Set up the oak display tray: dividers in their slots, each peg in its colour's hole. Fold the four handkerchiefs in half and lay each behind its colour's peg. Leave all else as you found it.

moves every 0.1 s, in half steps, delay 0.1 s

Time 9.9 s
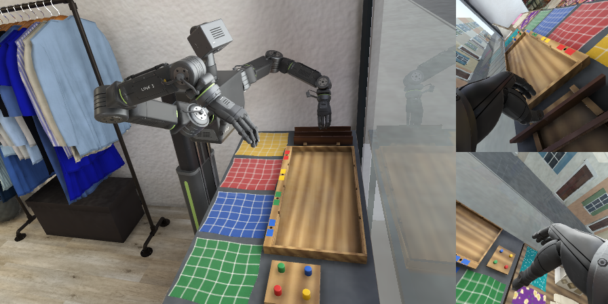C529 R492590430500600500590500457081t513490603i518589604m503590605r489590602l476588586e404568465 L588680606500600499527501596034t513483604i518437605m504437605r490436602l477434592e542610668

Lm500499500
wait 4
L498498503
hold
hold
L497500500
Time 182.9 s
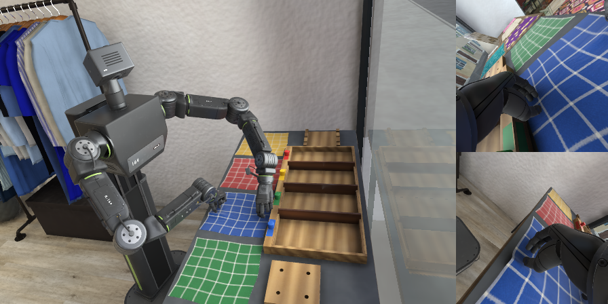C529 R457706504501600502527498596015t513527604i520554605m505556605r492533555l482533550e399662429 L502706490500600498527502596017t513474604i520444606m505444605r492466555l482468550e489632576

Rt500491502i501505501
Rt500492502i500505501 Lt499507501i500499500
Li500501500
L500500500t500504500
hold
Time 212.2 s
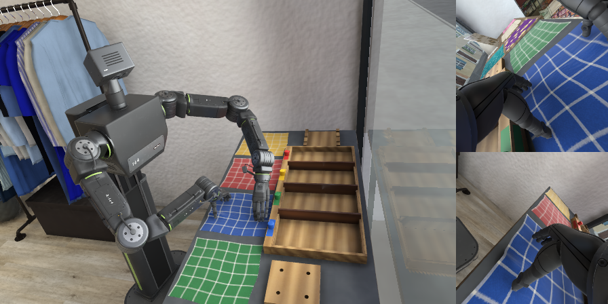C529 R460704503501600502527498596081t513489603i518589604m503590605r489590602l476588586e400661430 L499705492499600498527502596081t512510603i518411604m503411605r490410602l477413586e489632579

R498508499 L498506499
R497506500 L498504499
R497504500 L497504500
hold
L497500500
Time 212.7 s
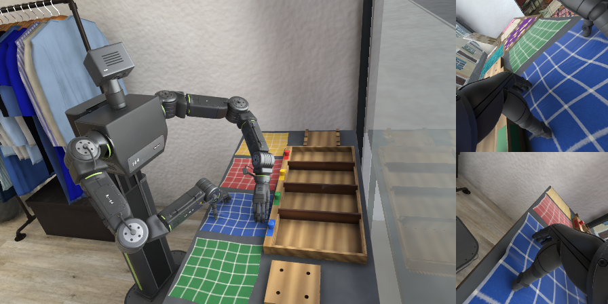C529 R460706503501600502527498596081t513489603i518589604m503590605r489590602l476588586e400661430 L499706491499600498527502596081t512510603i518411604m503411605r490410602l477413586e489632579

hold
Lt501500500
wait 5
Lt501499500
Lt501498500
hold
Lt501498501
Lt501497501
Lm500500501
Lt501498500
hold
hold
hold
Lt500499500
hold
Lt499500500m500499499
hold
Lt499500501
Lt499499501
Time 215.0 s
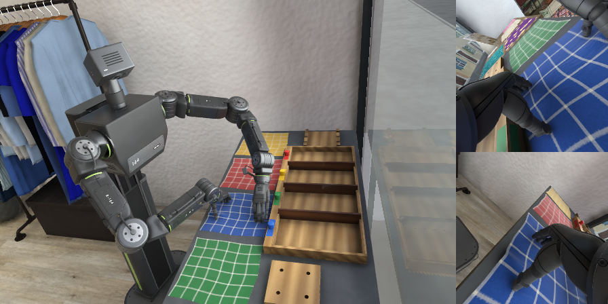C529 R460706503501600502527498596081t513489603i518589604m503590605r489590602l476588586e400661430 L499706491499600498527502596081t514507603i518411604m503410605r490410602l477413586e489632579

Lt499500500
Lm500501500
hold
Rt500502501i500498501m500498501r500498500l500499501 Lt499497500i500503501m500504500r500504500l500502501
Lt499498500i500501500m500502500r500502500l500501500
Rm500498500r500499500 Li500501500
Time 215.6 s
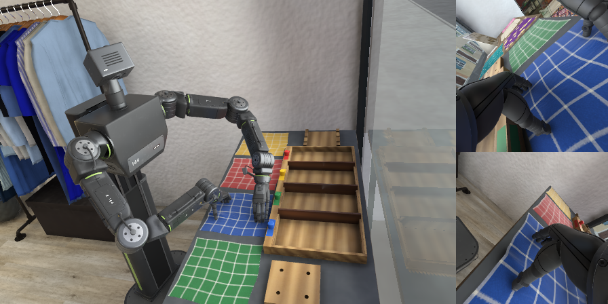C529 R460706503501600502527498596081t513490603i518588605m503589606r489588602l476587586e400661430 L499706492500600498527502596081t514506603i518413605m503412605r490413602l477416588e489632579

Lm500501501
Rt500502501
hold
Rt499502501
hold
Lm500501500
hold
Rt500502501
hold
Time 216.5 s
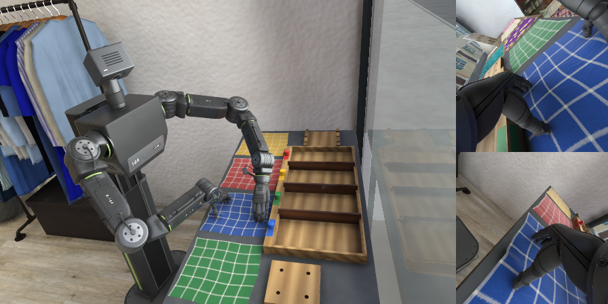C529 R460706503501600502527498596081t513491604i518588605m503587605r489588602l477586587e400661430 L499706491499600498527502596081t513506603i518413605m503412605r490412602l477416588e489632579

hold
Lt499498501
Lm500502501
hold
Lt499499500
hold
hold
Lm501501500
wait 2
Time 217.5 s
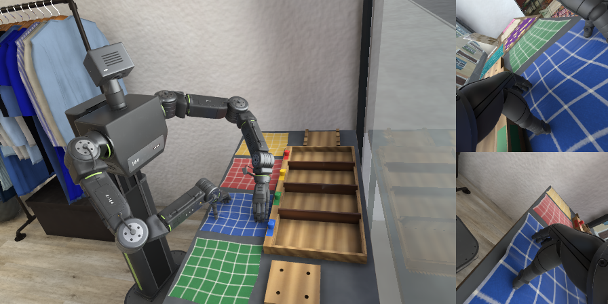C529 R460706503501600502527498596081t513491604i518588605m503587605r489588602l477586587e400661430 L499706491500600498527502596081t513506603i518413605m503412605r490412602l477415587e489632579

hold
hold
Lt498499500m500502500
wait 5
Rt500501500 Lt499499500m500501500
hold
hold
hold
Rt499500499
Rt499499499
Rt499497498
Rt500499501
Rt501501501
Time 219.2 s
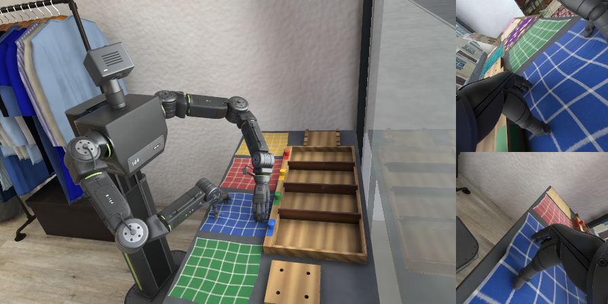C529 R460706503501600502527498596081t512490602i518588605m503587605r489588602l477586587e400661430 L499706491499600498527502596081t513506603i518413605m503412605r490412602l477415587e489632579

hold
hold
Lt500499500
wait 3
Rt500501500 Lm500502501
hold
hold
Rt500500501
hold
Rt500501501i500499500m500499500r500499500l500499501 Lt500496502i500502501m500505500r500503500l500501501
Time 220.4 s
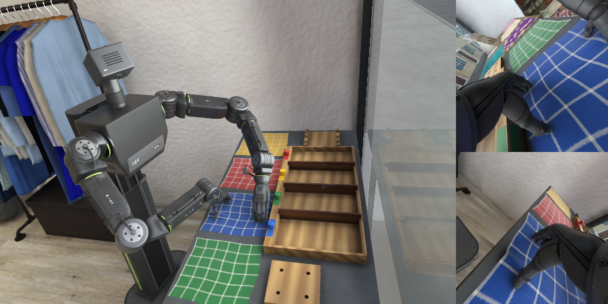C529 R460706503501600502527498596081t513491603i518588605m503587605r489588602l477586587e400661430 L499706491500600498527502596080t513506603i518413605m503412605r490412602l477415587e489632579

Rt500504501i500498500r500494500l500496502 Lt500497501m500504500r500502500l499500500
Rt500501500i500499500r500497500l500498501 Lm500504500r500501500
Rt500501500m500499500r501500500l500501500 Ll500499500
Rt500502500r500502500
Rt500502501
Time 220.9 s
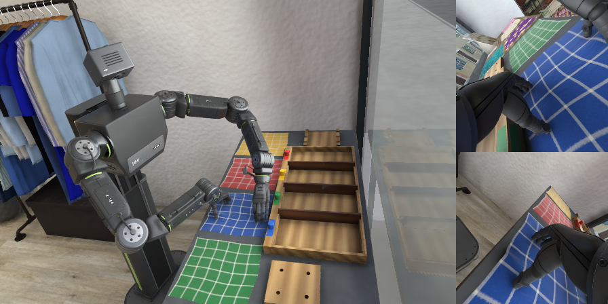C529 R460706503501600502527498596081t513491604i518586605m503586605r490585602l476585587e400661430 L499706491500600498527502596077t513505604i518415605m503415605r490414602l476414587e489632579

Rt500503501
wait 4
Rt500503501 Lm500501501
hold
Lt499498500m500501500
hold
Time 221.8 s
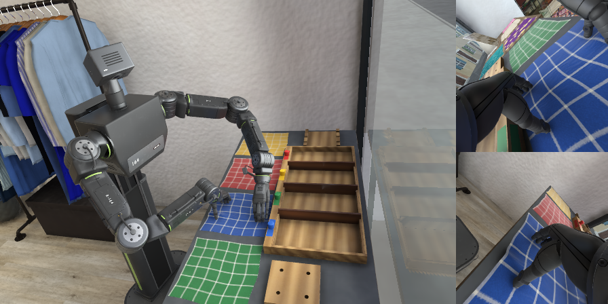C529 R460706503501600502527498596081t512493604i518586605m503586605r489586602l477584588e400661430 L499706492500600498527502596076t513504604i518415606m503415605r490414602l477416588e489632579

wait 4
Lt500499500
Rt501503500 Lm500501500
Lm500500501
hold
hold
Lm499500500
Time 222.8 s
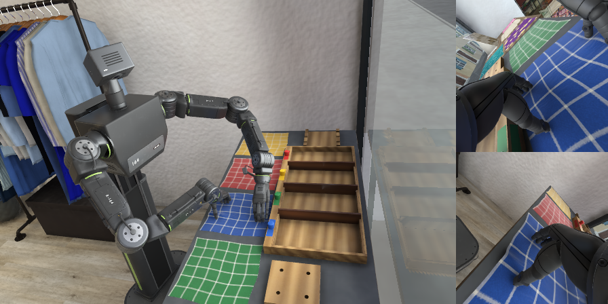C529 R460706503501600502527498596077t513496604i518586605m503586605r489586602l477584588e400661430 L499706492500600498527502596076t513503604i518415606m503415605r490414602l477416588e489632579

hold
hold
Rt500503500
hold
hold
Lm500500499
hold
hold
Lt501500501
Lm500500501
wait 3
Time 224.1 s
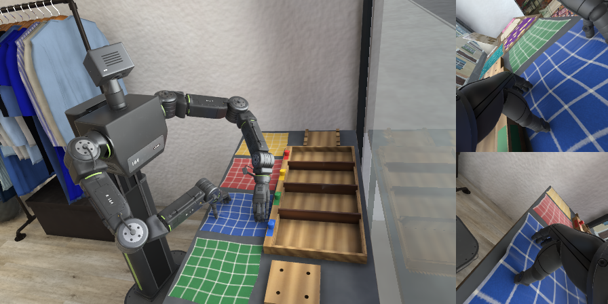C529 R460706503501600502527498596077t513497604i518586605m503586605r489586602l477584588e400661430 L499706491500600499527501596076t513503605i518415606m504414605r490414602l477416588e489632578

hold
hold
hold
Lm500499500
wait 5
Lm501500499
Rt501500500
hold
Rt500502501i500498500m500497500r500498500l500499500 Li500499500m500502501r500502500l500501500
Rt500502502m500498500 Lt500501501m499502501
Rt500503502i500498500l500499501 Lt499500500l500501501
Ri500498500r500496500l500499501 Li500503500m500503500r500502500
Rt500508500i500496501m500498500r500494500l500498501 Li500503500
Rt500515500i500492501m500496500l500498501
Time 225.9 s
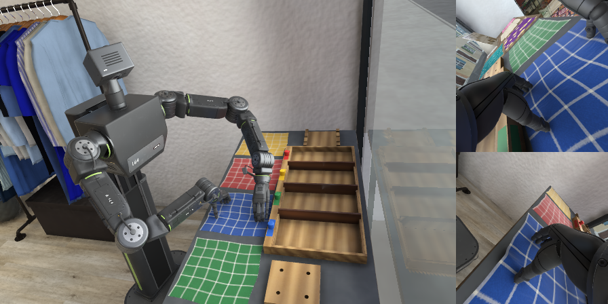C529 R460706503501600502527498596073t513498606i518582605m503584605r489582602l477581589e400661430 L499706491500600499527501596073t513503605i517417606m503417605r490417602l477418589e489632578

Rt500524499i500489502m500494500r500498500 Li500499499
Rt500497499i500503499m500499500r500503500l500502499 Li500499499
Rt500491499i500506499l500503499 Lt500499500i500496499r500502500l500501500
Rt500487498m500502500r500503500 Lt500488501i501500500m500503500r500503500l500502501
Rt500489498 Lt501478501i500506501m500506500r500503500
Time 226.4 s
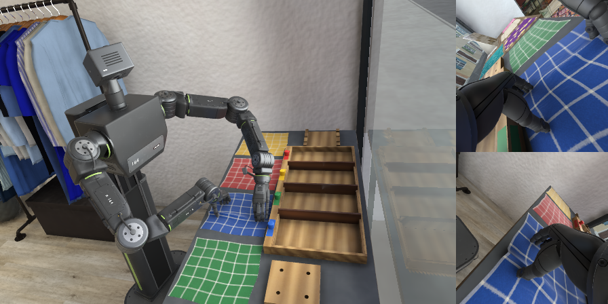C529 R460706503501600502527498596066t512502605i518580605m503581605r489581602l477581589e400661430 L499706491500600498527502596072t513503605i517418606m504419605r490419602l477419589e489632579

Rt500492498 Lt501477501i500508502m500506500r500502500
Lt501482500i500504501r500502500l500502501
Rt501500500i500499500m500499500r500499500 Lt500489500r500502500l500502501
Rt500508501i500498500r500494500l500495502 Lt500490499r500502500l500502501
Rt500515502i500495501m500497500 Lt500492499i500500499r500502500
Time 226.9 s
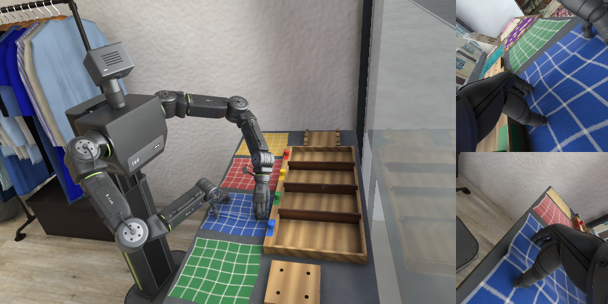C529 R460706503501600502527498596075t513493603i518580605m503581605r489581602l477582589e400661430 L500705492500600499527501596056t513493606i518424608m504425605r490422602l477421590e489632579

Rt500520502i500492501m500495500r500495500l500495502 Lt500494499i500500499r500502500l500501501
Rt500501500i500501499m500499500r500502500l499500500 Lt500497500i500499499m500501500r500503500l500502501
Ri500504499m500502500r500504500l500504499 Lt500499500i500498498m500502500r500504500l500503501
Rt500496499 Lt500501500i500496498l500503501
Rt500496500m500501500 Lt500502500
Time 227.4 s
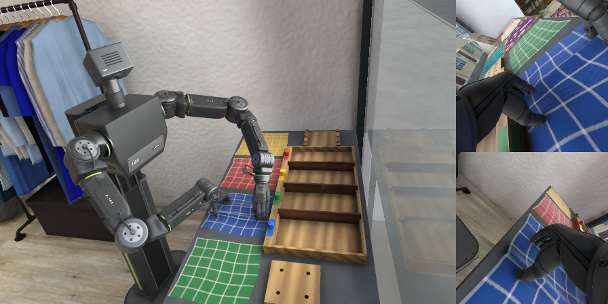C529 R460706503501600502527498596065t512501605i518579605m503579605r489579602l476580590e400661430 L499705491500600498527502596053t513491605i517425607m504426605r490426602l477425592e489632579

Lt500507500i500499499m500498500r500498500
Rt501496500 Lt500512499i500497499m500494500r500493500l500494498
Lt500514499
Rt501496499 Lt500515499l500495498
Lt500513498
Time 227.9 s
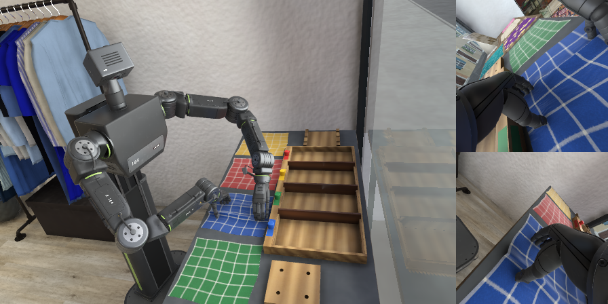C529 R460706503501600502527498596067t512500605i518580605m503580605r489580602l477580590e400661430 L499706491500600499527502596063t512497605i518420605m504421605r490421602l477420590e489632578

Lt500510498
Lt501508498
Lt501504499
R498500499499500502500 Lt500496501
R498502499496500502500 L498502499504500498500t500493501
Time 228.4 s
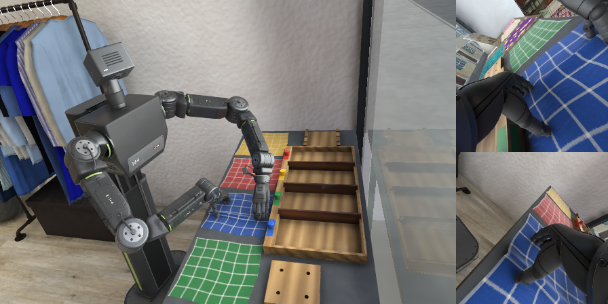C529 R460706503501600502527498596069t513498604i518580605m503580605r489580602l477580590e400661430 L499706492500600498527502596076t513509603i518420605m504420605r490420602l477420590e489632579

Rt500499500 Lt500493501m499501500
Lt500494501
Rt500502500
L497502500t500497501
Rt500504500i500497500m500497500r500498500l500499501 Lt500496500i500502500m500503500r500502500l500501501
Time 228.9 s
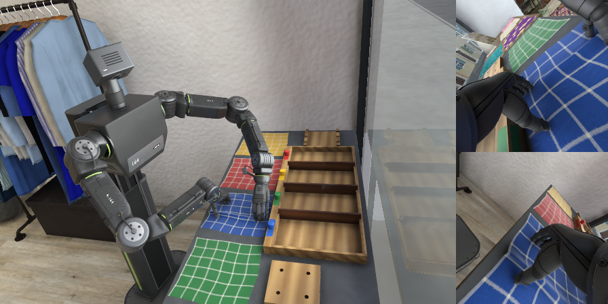C529 R460706503501600500527499596068t513499604i518580605m503580605r489580602l477580590e401661430 L499706491500600499528501596069t513501605i518420605m503420605r490421602l477420590e489632578

Rt500505501m500498501r500494500l500495502 Lt500494501i500503501m500502501r500505500l500504501
Rt500511501i500494501m500496501r500493500 Lt500483501i500508501m500505501
Rt500517500i500492500m500493500l500496501 Lt501472498i500514500m500509500r500504500l500502501
Ri500493500m500494500 Lt502470497i500514500m500510500
Rt500511500m500494500r500498500l500498500 Lt502476496i500510499m500507499r500503500l500503501
R497502500t500507499i500496500m500495500r500494500l500495500 Lt501485496i500512498m500511499r500508500l500509500
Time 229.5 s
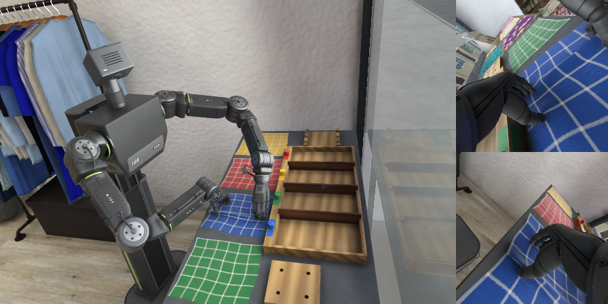C529 R460706503500600500527500596050t513510605i518571605m504575605r489573602l477574592e401661430 L499706491500600500527500596033t514477604i517433606m503429605r490426602l477424591e489632578

Rt500504499i500497500r500494500l500494500 Lt500498499m500511499r500513500l500513500
Rm500496500r500495500 Lt499503501i500508499m500507500r500512500l500511499
Rt500499500i500499500m500498500r500499500l500501500 Lt499508502i500502500m500500501r500505501l500503501
Rt500494500i500503500m500501500r500504500 Lt499516503i500493501m500494501r500494501l500495501
Rt500492500i500505500m500502500r500507500l500507500 Lt499521502i500488501m500490501r500488500l501489500
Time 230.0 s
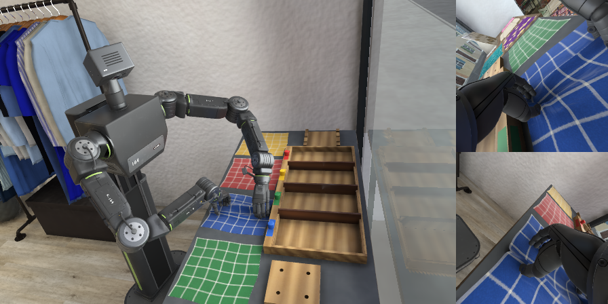C529 R460706503500600500527500596044t513513604i517568605m503572605r489567602l477569592e401661430 L499706491500600499527501596024t513474603i518439605m503437605r490439603l477437592e489632578

Rt500493500i500505500r500506500l500504500 Lt500519501i500488500m500489500r500489499l500489499
Ri500506500m500502500 Lt500518500i500488500m500491500r500493499
Ri500506500l500502500 Lt500515499i500491499m500494500
Ri501506500r500501500l500501500 Lt500514499i500498500m500496500
Rt500502500i500502500m500498500r500498500l500498500 Lt500504499i500502500m500500501r500502500l500502500
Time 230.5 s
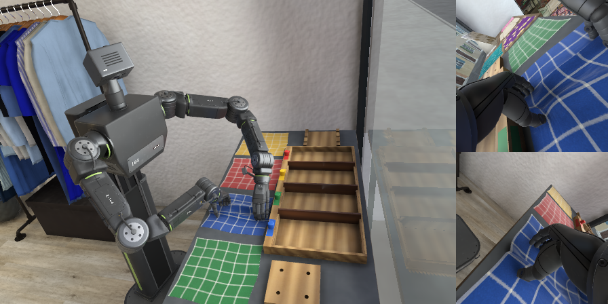C529 R460706503500600500527499596054t513505604i517571605m503573605r489573602l477575592e401661430 L499706491500600500527500596059t513497604i518424605m503426605r490426602l476425592e489632578

Rt500506500i500498500m500499500r500493500l500493500 Lt500495500m500501500r500505500l500504500
Rt500511500i500495500m500498500 Lt501479500i500509500m500505500
Rt501514499i500493500m500496500r500495500 Lt500497500i500502500m500502500r500501500l501500500
Rt500509500r500497500l500498500 Lt500495500i500502500r499500500l501500500
Rt500504500m500497500r500496500l500497500 Lt501483499i500509500m500505500r500503500l500504500
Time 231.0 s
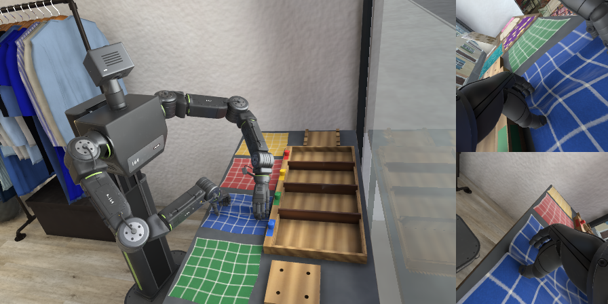C529 R460706503500600500527500596040t513517604i517569606m503570605r489567602l477568592e401661430 L499706492500600499527500596052t513493604i518428605m503428605r490430602l477428592e489632578

Ri500494499m500497500r500495500l500495500 Lt502475496i500514499m500508499r500504500
Rt500499500 Lt501481497i500511499m500506499r500504500l500504500
Ri500496500m500498500r500497500l500497500 Lt500492499i500509499m500505500r500507500l500506500
Ri500498500m500498500r500497500l500497500 Lt499502501m500504500r500508500l500507500
Rt500498500 Lt499505502i500505500m500503501l500506500
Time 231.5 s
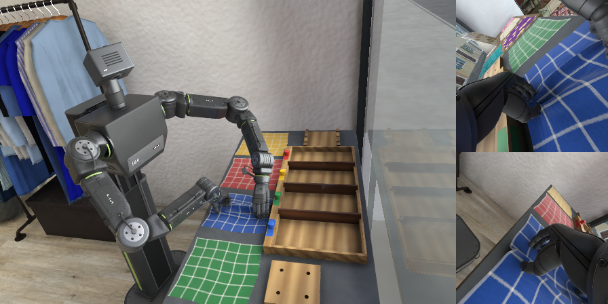C529 R460706503500600500527500596034t513519604i517563605m503568605r489561602l477562592e401661430 L499706491500600499527501596024t514473602i518436605m503436604r490437602l477436592e489632578

Lm500502500r500504500l500504500
Lt500504501m500501501r500503500l500503500
Rt500498500
Lt500503500m500501500l500502500
Lr500501500
hold
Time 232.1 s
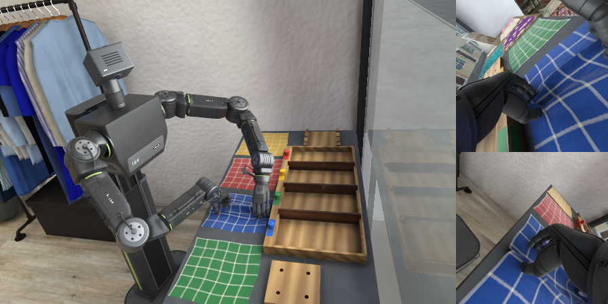C529 R460706503501600500527499596036t513517604i517562605m503567605r489559602l476561592e401661430 L499706491500600499527501596029t513480604i518437605m503439605r490444602l477443592e489632578

Lt500502501
R498502499 Li500503500
R502502497i500501500r500501500l500501500 L499502502t500502500m500499500r500498500l500498500
R507500497t500498500m500497500r500504500l500504500 Lt500504500i500501500m500498500r500494500l500494500
Ri500502500r500506500l500506500 L499500502t500505500i500500499r500492500l500492500
Rt499498501 Li500500499
R501500498 Lt500503500i500501500m500499500
Lt500504501i500500501
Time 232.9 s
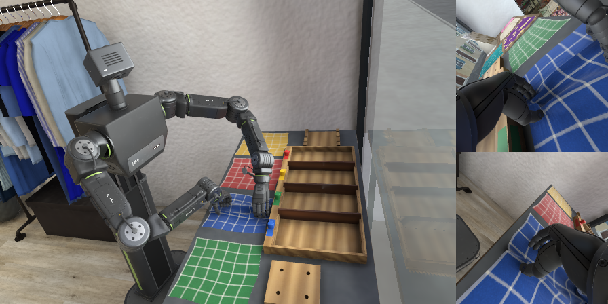C529 R461706503500600500527500596037t513515604i517564605m504565605r489565602l476566592e401660430 L499706491500600500527500596033t513482604i518436605m503437605r490436602l477435592e489632578

Rt499498500 Lt500504501
Rt499502500i500496500m500496500r500496500l500496500 Lt500501500r500503500l500503500
Rt500512498i500495500m500497500r500495500l501495500 Lt501489498i500505499m500502500r500506500l500505500
Rt501524494i500489499m500495499 Lt501480495i500510498m500505499
Rt502531489i500486497m500493498r500496500l500496500 Lt502475493i500514497m500507499l500503500
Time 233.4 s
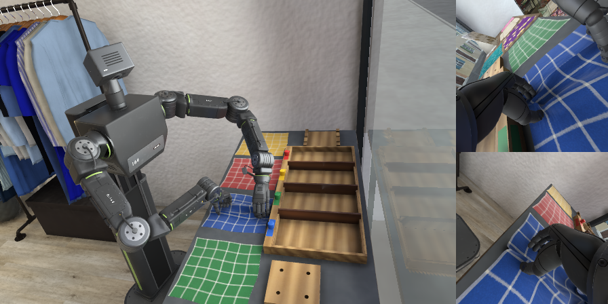C529 R461706502500600500527500596021t513526603i517559605m503562605r489561602l477562592e401660430 L499706491500600500527500596023t513475603i518441605m504439605r490441602l476439592e489632578

Rt503526489i500485496m500490498r500495500l500496500 Lt503473489i499516496m500509498r500503500l500503500
Rt501511496i500492498r500494500l500494500 Lt502484493m500508498r500504500l500505500
Ri500494499m500495500r500494500l500494500 Lt501488495i500511497m500507499r500506500l501506500
Rt498479508i500504502m500502502r500499500l500499500 Lt501492497i500510497r500505500l501505500
Lt500496499i500509498r500504500l500504500
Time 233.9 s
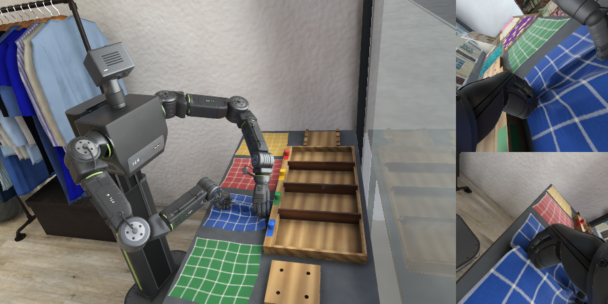C529 R461706503500600500527500596000t514541599i518550604m503552604r489553602l477555592e401660430 L499706492500600500527500596000t515459599i518448604m503448604r490447602l477446592e489632578

Lt499500501i500507499m500503500r500504500l500504500
Rt500490502i500503501 Lt499505503i500504500m500501501r500504500
Rt500494501i500503501 Lt499506503i500503499l500502500
Rt500494501 Lt499506502i500502499r500503500l500502500
Ri500503501 Lt499505502
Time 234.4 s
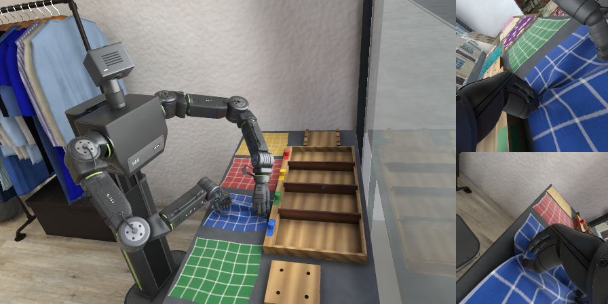C529 R461706503500600500527500596019t512523604i518554605m503555605r489555602l477557592e401660430 L499706491500600500527500596004t514466602i518451604m503449605r489452602l477451592e489632578

Lt499504502i500499501
R498500499
Rt501498500i500503500 Lt499502501
Rt501499500 Lr500501500l500501500
hold
Rt501500500 Lt500498500i500501500m500501500l500501500
L498498499t500494498i500503499m500502500r500501500
Rt501501500 Li500504499l500501500
Ri500500501 L497498500502498501500t500495498m500502499r500502500
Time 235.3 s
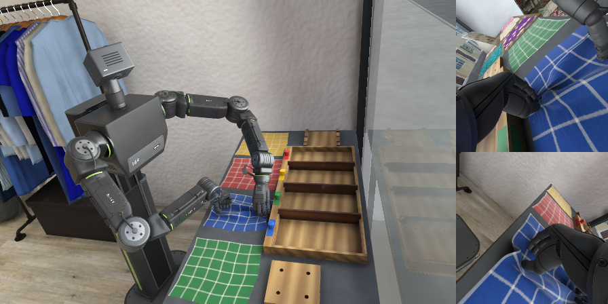C529 R461706502500600500527500596021t513522604i518556605m503555605r489555602l477557592e401660430 L499706491500600500527500596003t513466603i518451605m503450605r489453603l477452592e489632578

Rt500502500
Lm500501500
L499498502500500500500
Ri500500499
hold
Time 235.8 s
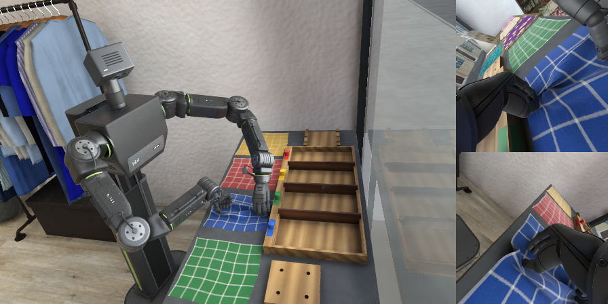C529 R461706502500600500527500596019t513524604i518555605m503555605r489555602l477557592e401660430 L499705492500600500527500596001t513465603i518452605m503451605r489455603l477453592e489632578

hold
Ri500499500
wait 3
R497496500
R497494500 L498496499
R497490500 L498494499
R497488500 L498492499
R497486500 L497490500l500501500
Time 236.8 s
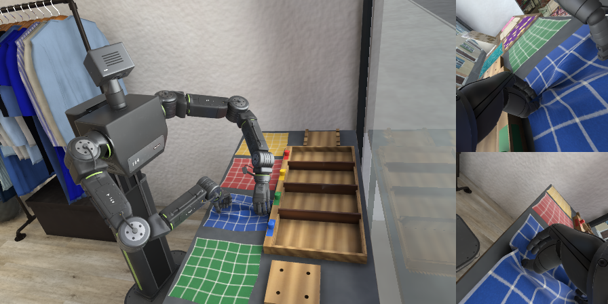C529 R461705503500600500527500596018t513524604i518555605m503555605r489555602l477557592e402660430 L500705492500600500527500596001t513465603i518452605m503451605r489455603l477453592e489631578

R498486499 L497490500
R500486500 L497490500t500496499
R500484500 L496490499
R497484500 L496490499m500501499
R497484500 L497490500i499503499m500502499
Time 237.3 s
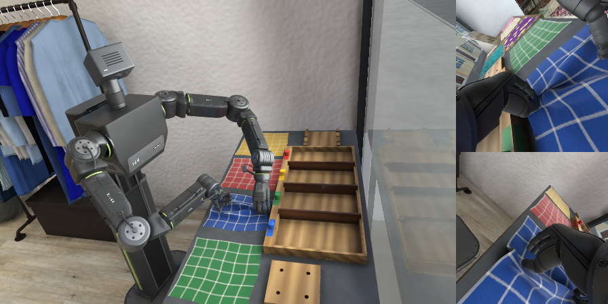C529 R461702503500600500527500596018t513524604i518555605m503555605r489555602l477557592e402659430 L499703492500600500527500596001t513465603i518452605m503451605r489455603l476454592e489630579

R497484500 L497490500
R497484500 L498488499
R497484500 L498490499
R498486499 L498490499
R498488499 L498492499
